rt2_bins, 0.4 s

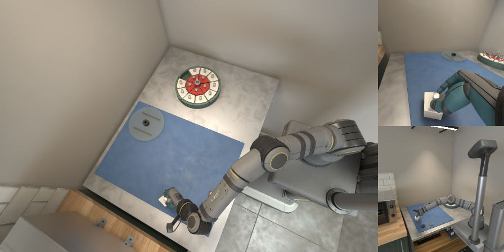R 531 433 55, 44 38 -81, 65 -76 0, 10, tips 13 23 104, 13 54 105, 5 36 62. Base. Camera 374 345 855, 24 -28 -93, -90 -43 -10

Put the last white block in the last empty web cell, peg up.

0 128 128 128 128 128 128 252 127 132 128 128 124 128 128 128 128 128 128 128
